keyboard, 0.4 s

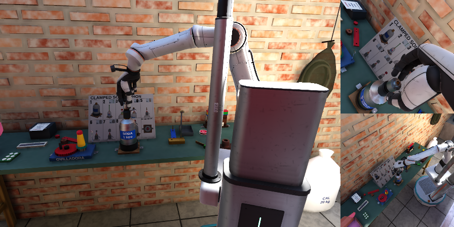R -236 306 1017, 2 100 0, -55 1 83, 43, tips 22 34 177, 34 98 178, 8 99 178, -14 57 93, -31 57 82. Base. Camera 586, 0 33 94, 100 -1 0

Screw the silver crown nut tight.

> q6 little 0 -1 1
